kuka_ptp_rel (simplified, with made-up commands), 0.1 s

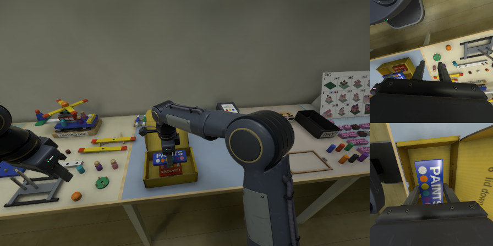R joints -36 42 -7 77 -14 73 124, 486 8 102, 0 -1 -100, 100 3 0, 59. L joints -88 -31 -51 99 -43 103 13, 335 299 245, 15 -6 -99, 33 94 -1, 34. Torso joints 346. Base. Camera 58 -8 613, 78 -9 -62, -11 -99 0

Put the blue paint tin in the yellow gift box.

R: PTP_REL {A1 0.34, A2 0.88, A3 -0.19, A4 1.41, A5 -0.08, A6 -2.37, A7 0.12}
R: GRIP(49.4)
